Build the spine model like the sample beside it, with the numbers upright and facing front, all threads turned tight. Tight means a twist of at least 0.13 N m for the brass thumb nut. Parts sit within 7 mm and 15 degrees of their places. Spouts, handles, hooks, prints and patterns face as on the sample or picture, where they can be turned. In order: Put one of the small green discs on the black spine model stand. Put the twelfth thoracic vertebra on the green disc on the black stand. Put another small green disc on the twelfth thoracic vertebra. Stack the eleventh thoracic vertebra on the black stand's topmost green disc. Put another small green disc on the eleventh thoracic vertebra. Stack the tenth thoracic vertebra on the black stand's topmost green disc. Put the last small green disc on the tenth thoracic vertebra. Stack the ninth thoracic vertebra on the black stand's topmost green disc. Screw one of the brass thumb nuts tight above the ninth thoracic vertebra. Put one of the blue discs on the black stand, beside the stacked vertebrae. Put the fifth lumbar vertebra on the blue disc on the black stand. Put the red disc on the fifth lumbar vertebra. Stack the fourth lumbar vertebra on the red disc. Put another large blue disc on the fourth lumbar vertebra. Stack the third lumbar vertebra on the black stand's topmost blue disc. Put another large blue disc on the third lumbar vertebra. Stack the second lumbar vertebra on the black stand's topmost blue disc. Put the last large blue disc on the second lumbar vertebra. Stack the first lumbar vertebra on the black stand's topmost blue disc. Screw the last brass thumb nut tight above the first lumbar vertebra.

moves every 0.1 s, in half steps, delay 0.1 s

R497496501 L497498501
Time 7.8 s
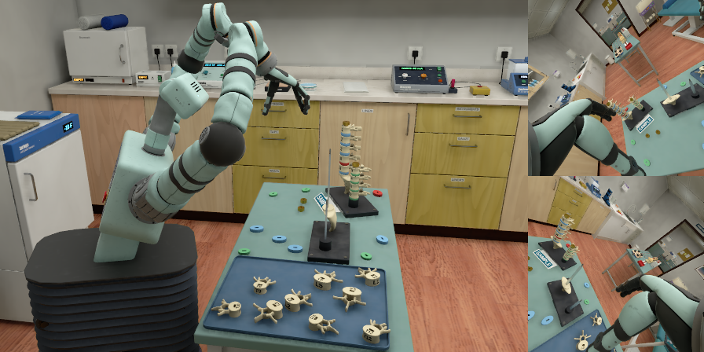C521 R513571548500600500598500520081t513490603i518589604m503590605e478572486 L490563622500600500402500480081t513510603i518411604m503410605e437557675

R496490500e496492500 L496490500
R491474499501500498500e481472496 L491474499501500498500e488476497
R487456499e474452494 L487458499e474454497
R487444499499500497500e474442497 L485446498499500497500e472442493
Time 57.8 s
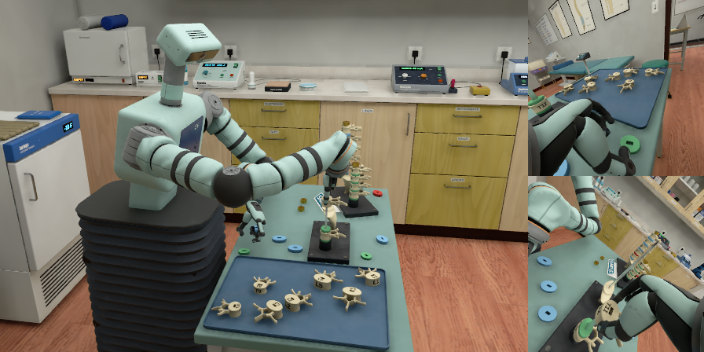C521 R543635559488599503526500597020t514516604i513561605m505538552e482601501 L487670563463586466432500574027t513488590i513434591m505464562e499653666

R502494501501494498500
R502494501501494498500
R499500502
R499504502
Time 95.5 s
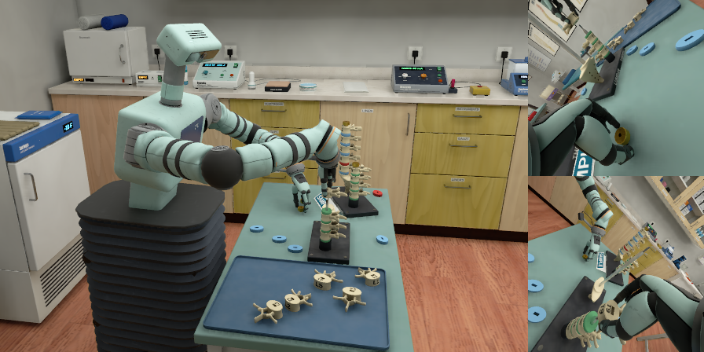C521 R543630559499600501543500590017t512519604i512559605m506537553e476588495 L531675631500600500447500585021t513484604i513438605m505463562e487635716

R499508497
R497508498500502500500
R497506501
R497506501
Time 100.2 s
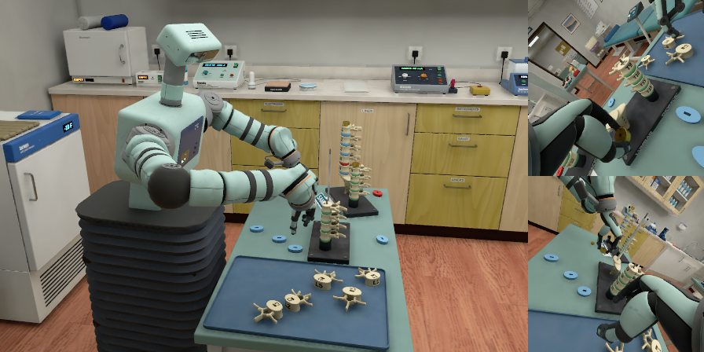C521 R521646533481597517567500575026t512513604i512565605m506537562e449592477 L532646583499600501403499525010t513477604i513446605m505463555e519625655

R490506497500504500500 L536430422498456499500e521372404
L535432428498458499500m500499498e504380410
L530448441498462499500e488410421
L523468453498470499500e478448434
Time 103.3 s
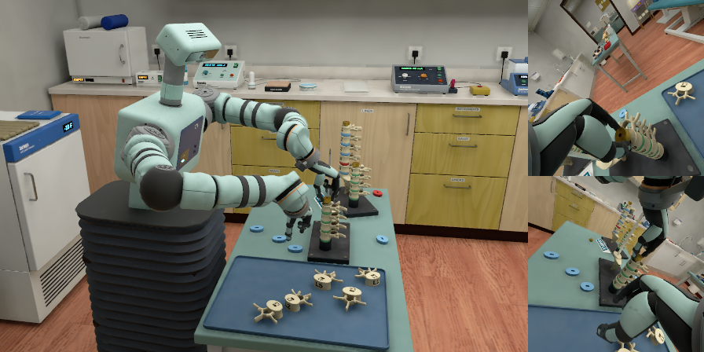C521 R520648532482597518569500573026t512513604i512565605m506537562e448591477 L543636559500600500400500491010t513477604i513446605m505462552e519600632

L498496503500578500500
L499498502500578500500
L499498502500580500500
L499496502500580500500
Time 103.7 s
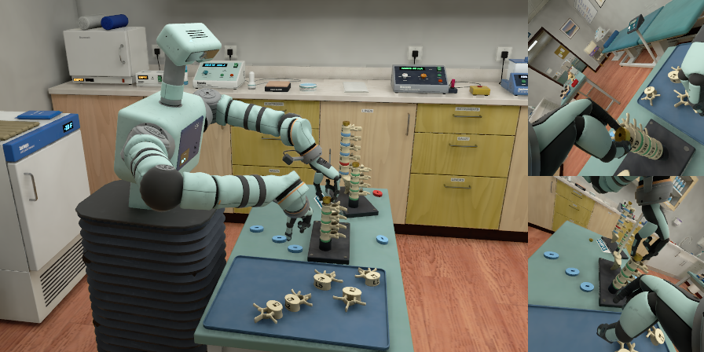C521 R520648532482597518569500573026t512513604i512565605m506537562e448591477 L543636559500600501413499549010t513477604i513446605m505462552e522608644

L499498502499580502500
L499498502497574501500
L498496503497544501500
L498496503500514500500
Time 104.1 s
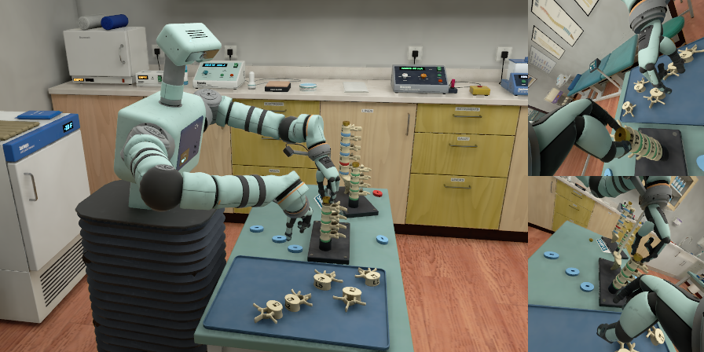C521 R520648532482597518569500573026t512513604i512565605m506537562e448592477 L543636559500600500447500585010t513477604i513446605m505462552e522612650

L499496502500502500500
hold
L498498503t500488497i502512497
L494496506t500496499i501504499
L490496510t500501500i500499500
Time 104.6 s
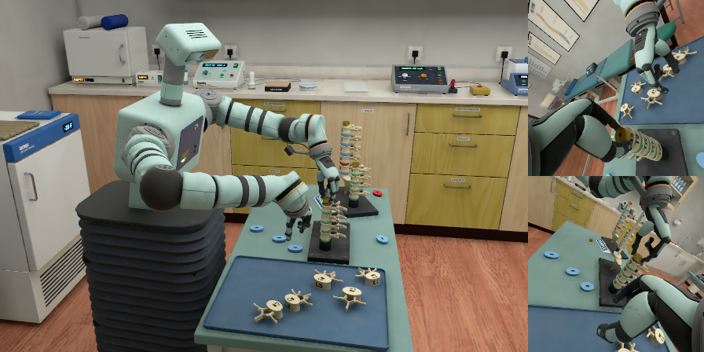C521 R520648532482597518569500573026t512513604i512565605m506537562e448592477 L543636559500600500448500585010t513476604i513445605m505462552e522612650

L476496509t500502500
L464496509t500504500i500501499
L466498519t500504500i501503499
L477498531t500504500i501504499
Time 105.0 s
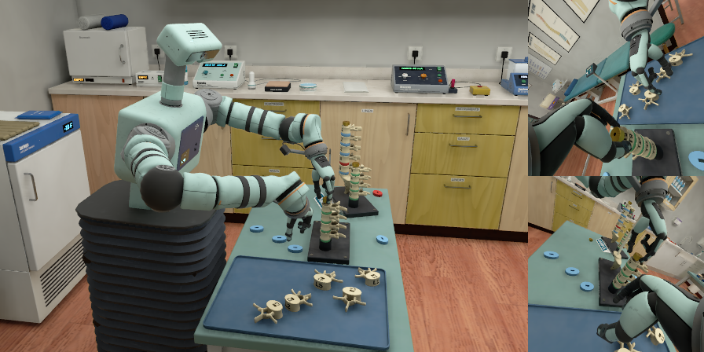C521 R520648532482597518569500573026t512513604i512565605m506537562e448591477 L538635560500600500448500585015t513478604i512438606m505462552e523613653

L497496537t500503500
L514496536
L528498523
L533500507
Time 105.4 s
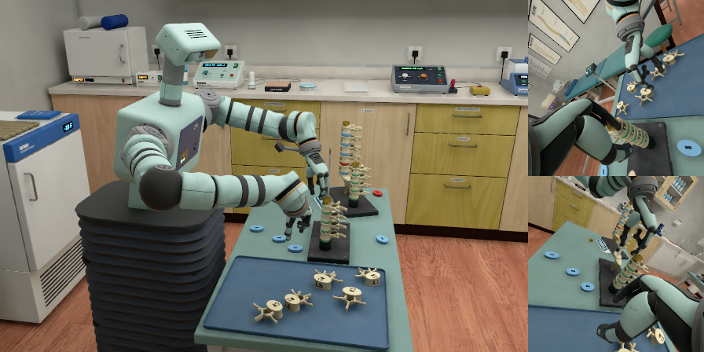C521 R520648532482597518569500573026t512513604i512565605m506537562e448592477 L538635567500600500448500585016t513481604i514444605m505462552e523613658

L528500488i498497500
L518498473i498496500
L500498468i499495500
L483496469i499495501
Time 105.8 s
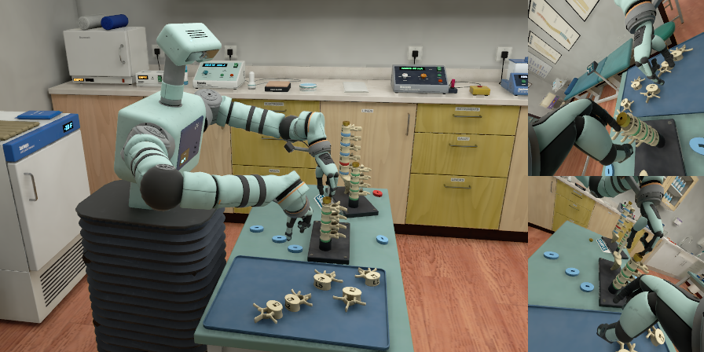C521 R520648532482597518569500573026t512513604i512565605m506537562e448592477 L544636564500600500447500585017t513482604i512443604m505462552e523612653

L467496481
L460496497
L468496516i501503500
L480496530
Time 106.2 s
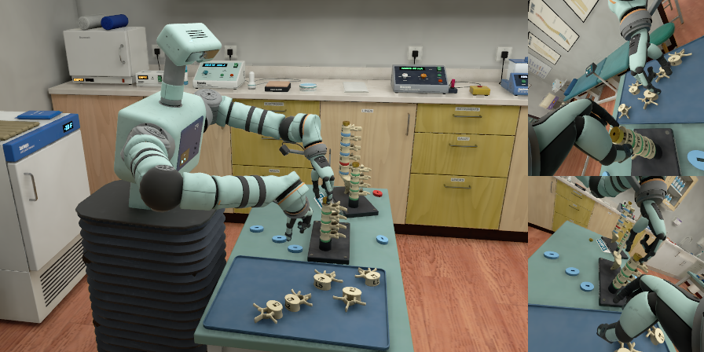C521 R520648532482597518569500573026t512513604i512565605m506537562e448591477 L538635560500600500448500585020t513482604i511436605m505462552e523612653

L497498537i501506499
L514498536i500506499
L530498524i499504499
L534498508
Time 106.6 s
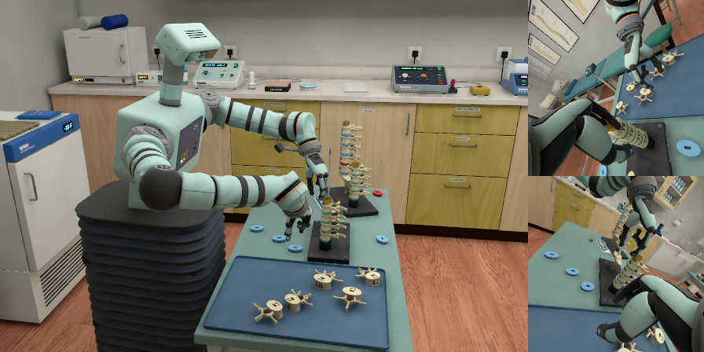C521 R519648532482597518569500573026t512513604i512565605m506537562e448592477 L538635567500600500448500585016t513482604i514444604m505462552e523613658

L529498489i498498500
L520498474i498496501
L500496468i499495501
L483496469i499495501
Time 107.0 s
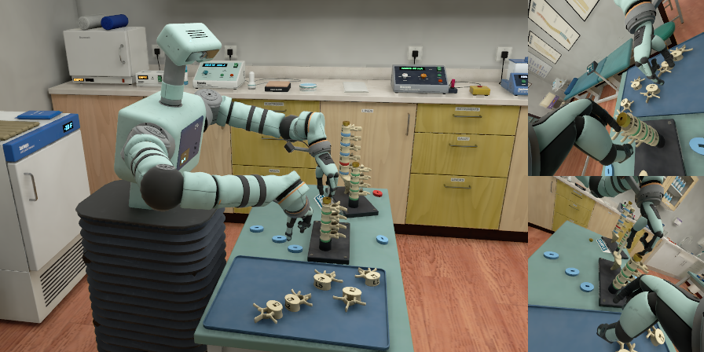C521 R520648532482597518569500573026t512513604i512565605m506537562e448592477 L544636564500600500447499585016t513482604i512444604m505462552e523612653

L467496481i500498500
L462496494
L476496502i500503500
Li501504499
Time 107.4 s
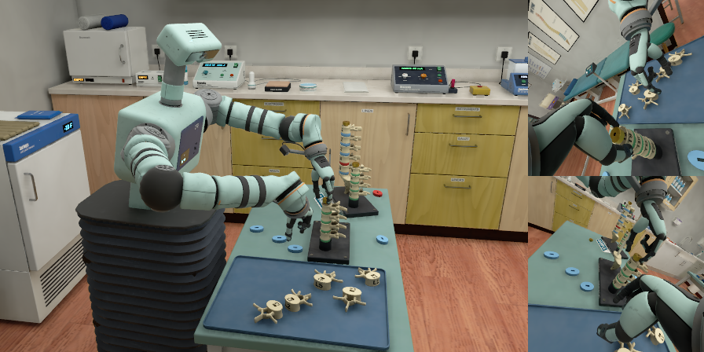C521 R520648532482597518569500573026t512513604i512565605m506537562e448591477 L538635560500600500448500585019t513482604i512438605m505462552e523612651

Li501503500
Li501504499
L498496503
L495496509
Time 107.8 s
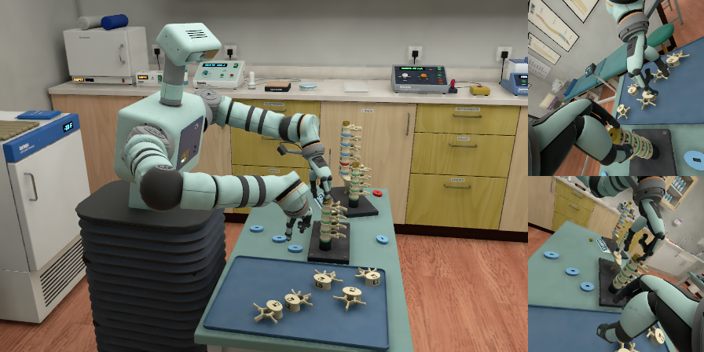C521 R520648532482597518569500573026t512513604i512565605m506537562e448592477 L538635560500600500448500585018t513482604i513439605m505462552e523612651

L493496512i500504500
L492496514
L494498515
L495498516
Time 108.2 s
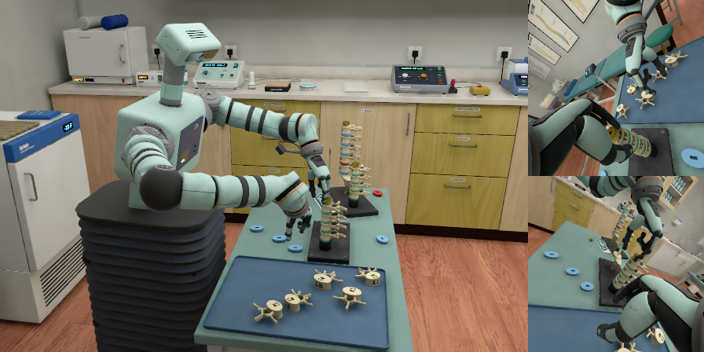C521 R520648532482597518569500573026t512513604i512565605m506537562e448592477 L537635561500600500448500585018t513482604i513440605m505462552e523612653

L497498517
L500498516
L504496514
L504496514i499499500
